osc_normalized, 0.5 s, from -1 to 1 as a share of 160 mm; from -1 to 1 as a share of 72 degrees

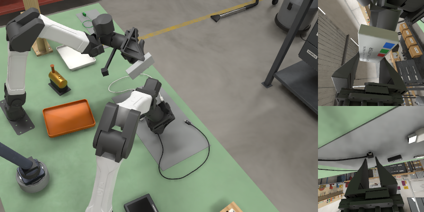R 473 -85 17, 55 -20 -81, 33 94 -1, 24. L 483 51 260, 41 -91 10, 48 12 -87, 56. Camera -55 -616 1035, 45 47 -76, 79 -61 9

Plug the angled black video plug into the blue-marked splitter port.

[-0.015, 0.021, -0.008, 0.002, -0.001, 0.001, 0.36, 0.000, 0.000, 0.000, 0.000, 0.000, 0.000, -0.21]
